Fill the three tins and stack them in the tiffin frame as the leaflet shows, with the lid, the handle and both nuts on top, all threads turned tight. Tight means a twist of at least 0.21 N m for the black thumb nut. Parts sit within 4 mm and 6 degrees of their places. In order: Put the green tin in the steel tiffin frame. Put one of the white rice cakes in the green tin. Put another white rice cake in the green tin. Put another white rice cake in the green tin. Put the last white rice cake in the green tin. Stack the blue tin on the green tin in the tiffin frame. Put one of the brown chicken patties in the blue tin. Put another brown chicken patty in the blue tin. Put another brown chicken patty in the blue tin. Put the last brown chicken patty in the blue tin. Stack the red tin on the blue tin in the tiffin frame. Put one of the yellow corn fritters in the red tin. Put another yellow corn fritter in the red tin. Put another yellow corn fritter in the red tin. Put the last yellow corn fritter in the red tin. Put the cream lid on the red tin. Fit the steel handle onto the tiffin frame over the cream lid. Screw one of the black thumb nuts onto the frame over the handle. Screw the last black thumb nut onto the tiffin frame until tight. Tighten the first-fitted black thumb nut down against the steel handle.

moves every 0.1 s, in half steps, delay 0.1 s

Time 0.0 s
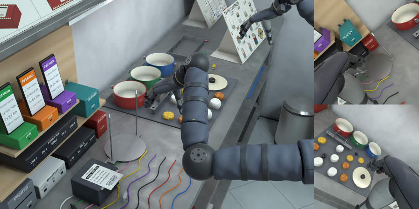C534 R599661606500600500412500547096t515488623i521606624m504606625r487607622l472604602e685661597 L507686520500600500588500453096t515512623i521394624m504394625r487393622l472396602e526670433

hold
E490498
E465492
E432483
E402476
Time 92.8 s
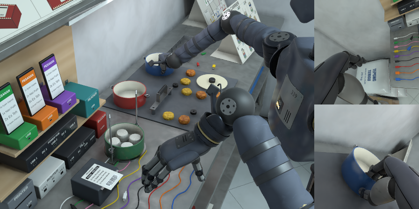C534 R508733669492592538480461590005t515535624i521556625m504553625r488556622l473570609e575646610 L506651401500600500600500507096t515512623i521394624m504394625r487393622l472396602e570645345

Rt500499500i500495500
Rt500503499i500499499m500499499r500498499
Rt501509497i500496498m500498498l500499500
Rt501513496i500496497m500498498
Rr501498499
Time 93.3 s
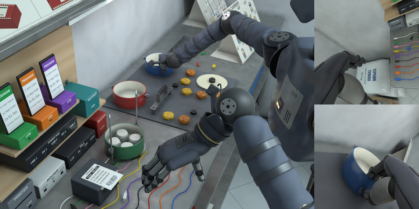C534 R508733669492592538480461590001t516536624i521552625m504552625r487556622l472570610e575646610 L506651401500600500600500507096t515512623i521394624m504394625r487393622l472396602e570645345

Rt501512496i499495498m500497499r501497499
Rt501513495i499494498m500496498l500499500
Rt501515495i499493498m500495498
Ri500493497l500498500
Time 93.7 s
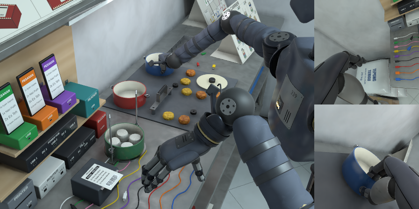C534 R508733669492592538480461590000t516538623i521553625m504552625r488556622l472569610e575646610 L506651401500600500600500507096t515512623i521394624m504394625r487393622l472396602e570645345

Ri500492497m501495498
Rt501515495i500491497m501494498
R500496500t501516494l500498500
hold
Rt500511496i499495497m500497498
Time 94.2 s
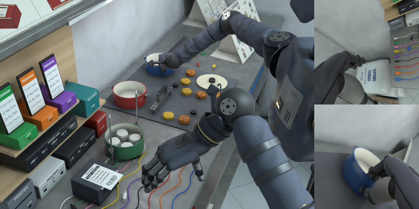C534 R508733669492592538480462590000t516537624i522552625m504551625r488555621l472567610e575646610 L506651401500600500600500507096t515512623i521394624m504394625r487393622l472396602e570645345

hold
R501498499r500499500l500499500
R501494499t500512496i499494498
R501484499t500513496i499492498m501495498r500498499
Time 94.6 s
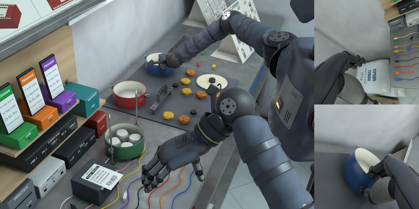C534 R508733669492592538480462590000t516537624i521553625m504551625r488555622l472567610e575646610 L506651401500600500600500507096t515512623i521394624m504394625r487393622l472396602e570645345

R500466500t500515494i499491497l501498499
R500446500t500511496i500493497m500496498
R500424497m500497498r500499500l500499500
R499406496t500513495
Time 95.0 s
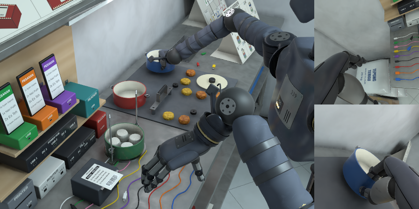C534 R508724669492592538481462590000t516537624i521553625m504550625r488554621l473565609e582642612 L506651401500600500600500507096t515512623i521394624m504394625r487393622l472396602e570645345

R490404484501492501500t500515495i499492497
R476414465501482501500t500517494i499491497m500496498l500499500
R462428445501476501500t500516494l500498500
R455440432501472499500
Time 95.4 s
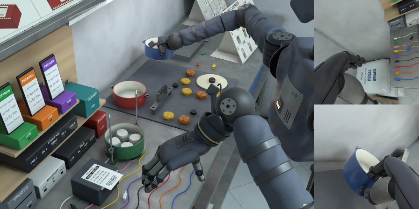C534 R504705664489592537473461588000t516538624i521553625m504551625r488554622l472565609e592640613 L506651401500600500600500507096t515512623i521394624m504394625r487393622l472396602e570645345

R452448424501468499500r500498499
R456452419501466501500
R461454415500466503500
R465458414500466500500
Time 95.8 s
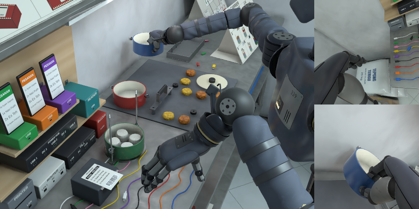C534 R494694647480592534453461579000t516538624i521553625m504550625r487554621l472564609e595639614 L506651401500600500600500507096t515512623i521394624m504394625r487393622l472396602e570645345

R469462412500466500500
R472464409501466501500
R476466405501468501500
R480468404499468501500
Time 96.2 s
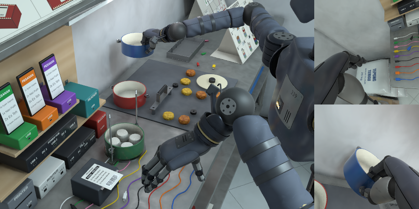C534 R487686627472592528434461564000t516538624i521553625m504550625r487554621l472564609e595639614 L506651401500600500600500507096t515512623i521394624m504394625r487393622l472396602e570645345

R485472402499466501500
R488474402500468500500
R490478400500468500500r500499500l500499500
R493480400501468501500
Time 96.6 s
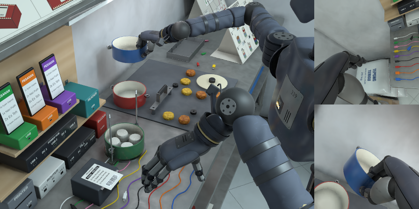C534 R483680605467592520421461547000t516538624i521553625m504550625r487554621l472564609e594638614 L506651401500600500600500507096t515512623i521394624m504394625r487393622l472396602e570645345

R496484400501468501500
R499484400499470501500
R503486398499470501500
R506488398499470501500t499516494l501498499
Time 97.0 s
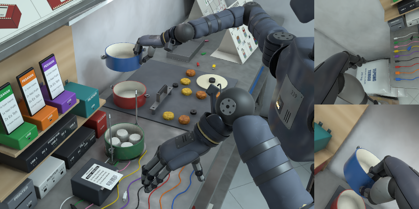C534 R482677583463592511412461527000t516538624i521553625m504550625r487554621l472564610e591638613 L506651401500600500600500507096t515512623i521394624m504394625r487393622l472396602e570645345

R507490400500470500500
R509492398500472500500
R510494400499472501500i499490496m501495498l500501500
R513496400500472503500e462492493 Le499500499
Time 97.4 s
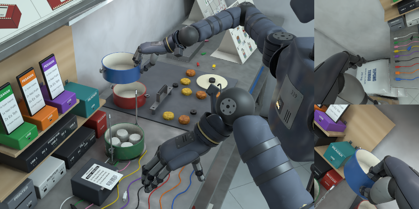C534 R484675560461592503408461507000t516538623i521553625m504550625r487553621l473563609e584639612 L506651401500600500600500507096t515512623i521394624m504394625r487393622l472396602e570645345

R514498407501476501500e462490490
R513496422500480500500e465494490
R511500438500482500500e472498491
R509498449499486501500e476494493
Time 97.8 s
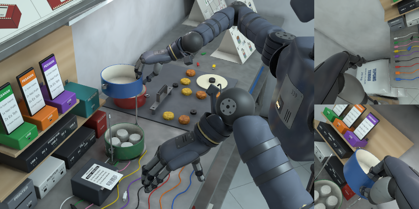C534 R487675541461592496408461491000t516538623i520553625m505550625r487553621l473564609e576637610 L506651400500600500600500507096t515512623i521394624m504394625r487393622l472396602e570646345

R507500467499492501500
R504498484
hold
hold
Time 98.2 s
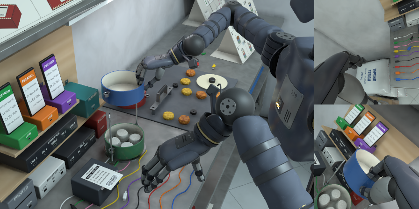C534 R488675535461592494409461486000t516538623i520553625m505550625r487554622l473564609e573636610 L506651401500600500600500507096t515512623i521394624m504394625r487393622l472396602e570645345

hold
R501512499501490501500
R501526496504484501500
R501540499504486501500
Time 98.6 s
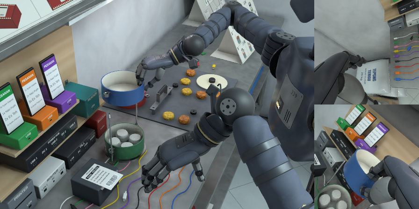C534 R488677534461592493410461482000t516538623i520553625m505550625r487554622l473564609e574637610 L506651400500600500600500507096t515512623i521394624m504394625r487393622l472396602e570645345

R500548500
R501544501501498501500t499514495m500496497
R501532499
R501516499
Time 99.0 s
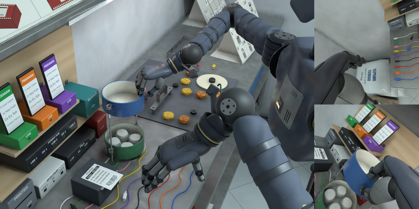C534 R488687534462592493411461477000t516538623i520553625m505550625r487554622l473564609e573639610 L506651401500600500600500507096t515512623i521394624m504394625r487393622l472396602e570645345

hold
hold
R500500500499500501500
R500504497497502500500
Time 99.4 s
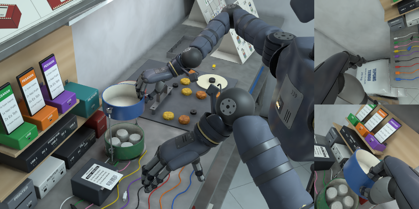C534 R488688534461592493411461477000t516538624i520553625m504550625r487554622l473564609e573639610 L506651401500600500600500507096t515512623i521394624m504394625r487393622l472396602e570645345

R500512497
R501516499
R500518500
R500518500
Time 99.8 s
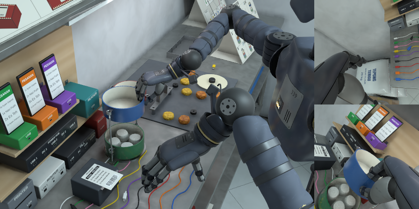C534 R488691534462592492411461478000t516538624i520553625m504550625r487554622l473564609e572640609 L506651401500600500600500507096t515512623i521394624m504394625r487393622l472396602e570645345

R503518500
R503514500
R500506500
hold
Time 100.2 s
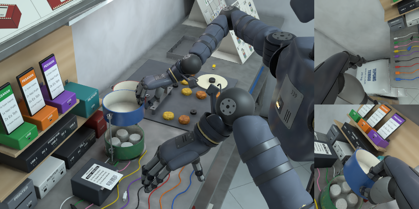C534 R488695534462592492411461478000t516538624i520553625m504550625r487554622l473564609e572641609 L506651401500600500600500507096t515512623i521394624m504394625r487393622l472396602e570645345

hold
hold
R500510500
R500526500500502503500
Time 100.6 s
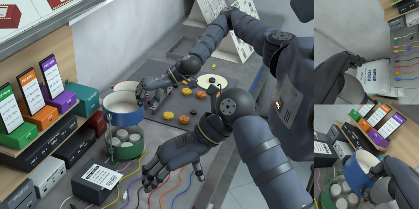C534 R488695534462592492411461478000t516538624i520553625m504550625r487554622l473564609e571641609 L506651401500600500600500507096t515512623i521394624m504394625r487393622l472396602e570645345

R501548499
R500566500e479516490
R500572500
R500564500
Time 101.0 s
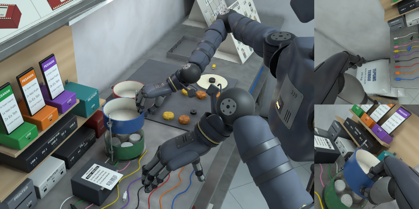C534 R487707534461592492411460479000t516538624i520553625m504550625r487554622l473564609e567645607 L506651401500600500600500507096t515512623i521394624m504394625r487393622l472396602e570646345

R501548499
R501530499
R500518500
R500516500500500500500t498511496i500493497m500497499
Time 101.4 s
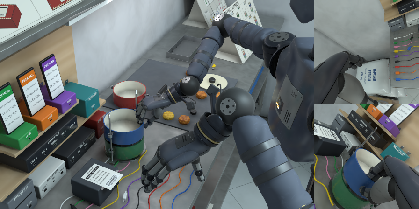C534 R487717534461592492411460479000t516538624i520553625m504550625r487554622l473564609e565648606 L506651401500600500600500507096t515512623i521394624m504394625r487393622l472396602e569646345

R500508500t499504499i500497499m500499500r500499500
Rt500499500i500501500m500501500r500501500l500501500
Rt500498500i500502500m500502500r500502500l500502500
Rt500497500i500503500m500503500r500504500l500504500
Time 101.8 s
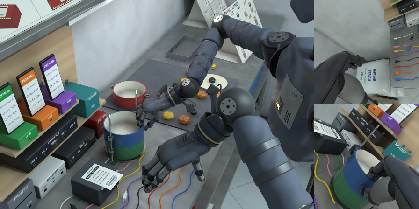C534 R487719534461592492411460479001t516537624i520555625m504552625r487554622l473565609e565649606 L506651401500600500600500507096t515512623i521394624m504394625r487393622l472396602e570646345

Rt500496500i500504500m500504500r500505500l500505500
Rt500489500i500511500m500513500r500509500l500509500
Rt500492500i501509500m500512500r500509500l500505500
Rt500496500l500501500
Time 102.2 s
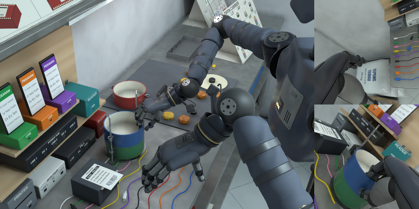C534 R487719534461592492411460479017t515529624i520562625m504561625r487562622l473572609e565649606 L506651401500600500600500507096t515512623i521394624m504394625r487393622l472396602e570646345

Rr500503500l500496500
Rl500496500
hold
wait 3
R500490500
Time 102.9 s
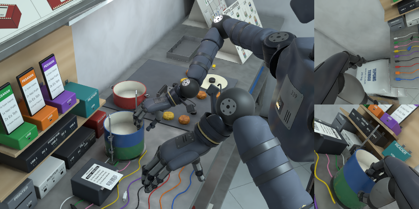C534 R487719534461592492411460479024t515527624i521566625m504566625r487567622l472569609e565649606 L506651401500600500600500507096t515512623i521394624m504394625r487393622l472396602e570646345

R500478500
R500466500
R500456500
R500434500
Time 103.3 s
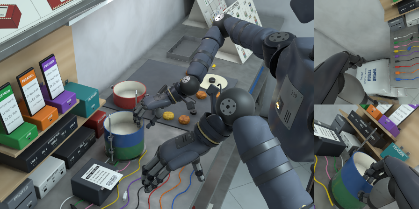C534 R487713534461592492411460479024t515527624i521566625m504566625r487567622l472569609e567647607 L506651401500600500600500507096t515512623i521394624m504394625r487393622l472396602e570646345

R500412500
R501400501
R501396499e520466509 Le501500499
R501400499
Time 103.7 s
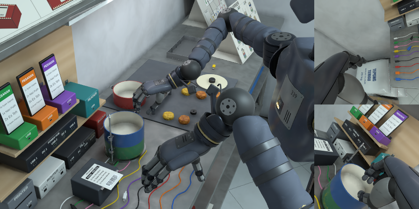C534 R488694534461592492411460479024t515527624i521566625m504566625r487567622l472569609e572640609 L506651401500600500600500507096t515512623i521394624m504394625r487393622l472396602e570646345

R500408500
R500434500
R499460501
R499482501
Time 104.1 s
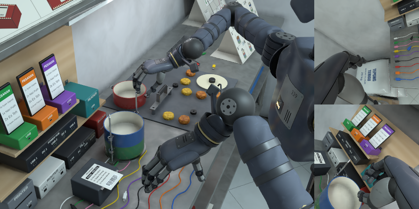C534 R488677534461592492411460479024t515527624i521566625m504566625r487567622l472569609e574637610 L506651400500600500600500507096t515512623i521394624m504394625r487393622l472396602e570646345

hold
hold
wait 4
R500502500
hold
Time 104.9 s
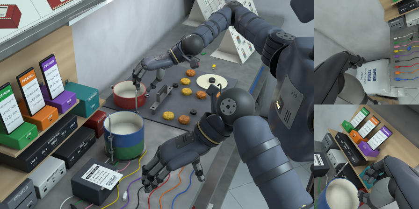C534 R488675534461592492411460479024t515527624i521566625m504566625r487567622l472569609e574637610 L506651401500600500600500507096t515512623i521394624m504394625r487393622l472396602e570646345

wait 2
Rt499499501i500502501
Rt499491502i499512502m500492494r500495497l500499500
Rt499477502i497526502m501479476r501482485l503487495
Rt500468499i495533498m502478460r503473464l507472479
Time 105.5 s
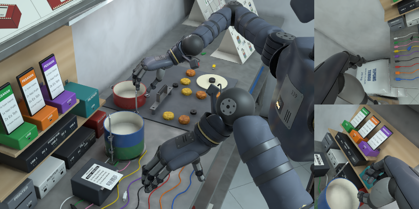C534 R487676534461592492411460479030t515522625i520574627m504560621r487563619l473568609e574637610 L506651401500600500600500507096t515512623i521394624m504394625r487393622l472396602e570646345

Rt501471497i496526496m502489464r503481455l507472460
Rt501482497m501499477r501494467l503486460
Rm500500489r500501482l500498477
Rm500500495l500501492
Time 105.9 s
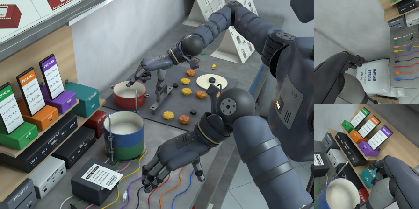C534 R488676534461592492411460479070t515489623i516604624m506544578r490540572l479538566e574637610 L506651401500600500600500507096t515512623i521394624m504394625r487393622l472396602e570646345

Rm500500497
R503494503501498499500t500508501i499492501r500500498l500501497
R508484509500492497500t500512501i499488501r500500499
R518474518499486493500t500514501i500489500
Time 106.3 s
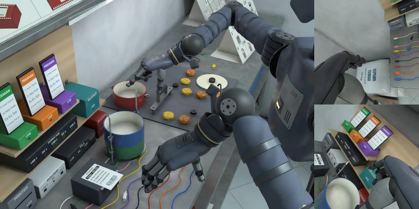C534 R488675534462592492411461477063t515493624i515598626m506544574r490540566l479539561e576636611 L506651400500600500600500507096t515512623i521394624m504394625r487393622l472396602e570646345

R527466530500478489500t500513500i500494499
R534462537500472489500t500506500i500493499
R537466540500468489500t500505500i500495500
R537476540500468486500t500502500i500499500
